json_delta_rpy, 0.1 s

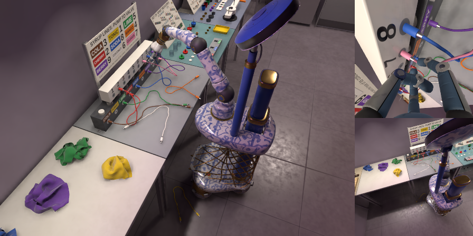R 666 -146 1062, 46 33 -82, -88 27 -39, 26, tips 0 28 102, 15 8 146, -15 8 147. Base. Camera -143 1226 2169, 27 -62 -74, -92 -39 -1

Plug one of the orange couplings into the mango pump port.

{"arm": {"position": {"x": -13.4, "y": -0.5, "z": 4.3}, "rotation": {"roll": -0.6, "pitch": 0.0, "yaw": 3.0}}}
